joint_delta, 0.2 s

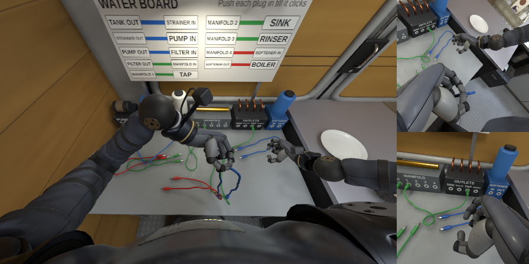R joints 20 101 -71 133 -18 -26 143, 360 -340 163, 18 46 -87, 93 -36 0, 14, tips 17 26 106, 17 67 107, 6 44 74, -10 40 66, -21 39 60. L joints 48 12 -50 131 79 -88 84, 235 -99 373, -76 -40 -51, -63 64 44, 0, tips 17 -38 108, 19 -52 109, 6 -45 63, -10 -43 56, -22 -42 51. Torso joints 801. Base. Head -6 54. Camera 123 -7 702, 58 -6 -81, -10 -100 0

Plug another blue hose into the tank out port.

R500497498498497500501500i500499500m499500500r500500500l500499499 L526503496499517510514500t502482489i504516488m500500501r500500500l500500500 T502 B500500500
